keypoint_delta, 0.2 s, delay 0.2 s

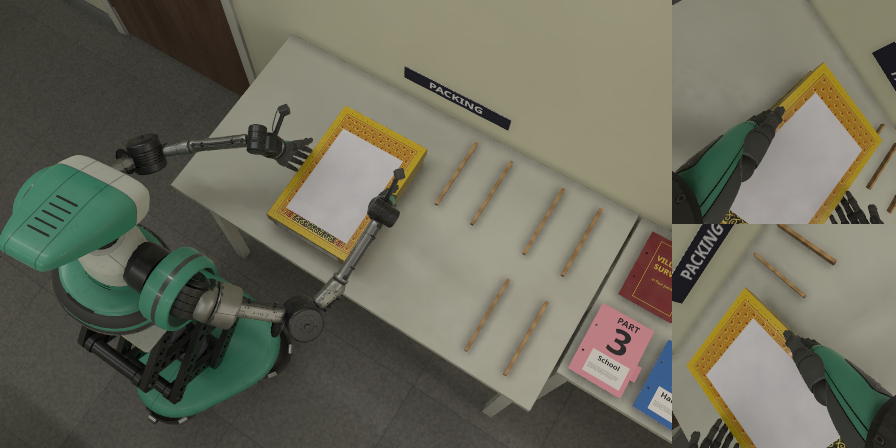R -44 1707 769, -62 48 62, 64 77 4, 28, tips 56 104 74, 26 141 100, 4 153 102, -18 145 97, -40 123 85. L -176 1705 853, 81 48 -33, 21 -78 -59, 30, tips 56 -104 75, 27 -144 97, 4 -154 101, -18 -145 97, -40 -123 85. Base. Camera 2639, -7 93 36, 100 7 0

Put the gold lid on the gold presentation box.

R505524494502488505480467509t500500500i500503496m504485513r498496504l500500500 L511497485496520511502494497t500500500i500500500m501514513r501505504l500500500 B500500500
